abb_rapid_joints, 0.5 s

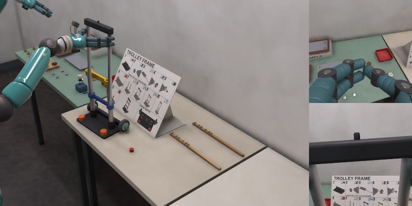R joints 47 72 -18 112 39 -37 135, 621 -290 1228, 96 28 -7, 28 -96 -2, 126, tips 0 -86 139, 12 83 141, -12 83 141. L joints 50 57 -1 114 52 -94 118, 558 319 1152, 77 -9 -63, -11 -99 1, 0, tips 0 13 144, 12 0 145, -12 0 145. Torso joints 484. Base. Camera 119 -1743 1823, 39 76 -52, 89 -46 -1
T_ROB_R: MoveAbsJ [47.0,72.5,-18.1,111.5,38.5,-36.7,135.3], vmax, fine, tool0;
T_ROB_R: g_MoveTo 126.1;
T_ROB_R: Set_thumb [0.0,-85.8,138.9];
T_ROB_R: Set_index [11.5,82.5,140.9];
T_ROB_R: Set_middle [-11.5,82.9,140.9];
T_ROB_L: MoveAbsJ [50.3,56.6,-0.6,113.8,52.4,-93.9,118.1], vmax, fine, tool0;
T_ROB_L: g_MoveTo 0.0;
T_ROB_L: Set_thumb [0.0,12.6,143.8];
T_ROB_L: Set_index [11.5,-0.4,145.4];
T_ROB_L: Set_middle [-11.5,-0.4,145.4];
Set_torso [484.1];
Set_base [0.0,0.0,0.0];

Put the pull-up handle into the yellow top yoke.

T_ROB_R: MoveAbsJ [64.1,64.6,-22.4,113.0,33.7,-50.6,137.9], vmax, fine, tool0;
T_ROB_R: Set_thumb [0.0,-41.0,150.7];
T_ROB_R: Set_index [11.5,45.5,150.8];
T_ROB_R: Set_middle [-11.5,48.7,151.0];
T_ROB_L: MoveAbsJ [50.3,56.7,-0.6,113.8,52.5,-93.9,118.1], vmax, fine, tool0;
T_ROB_L: Set_thumb [0.0,1.2,138.1];
T_ROB_L: Set_index [11.5,8.2,140.2];
T_ROB_L: Set_middle [-11.5,8.2,140.2];
Set_base [0.1,-0.1,0.0];
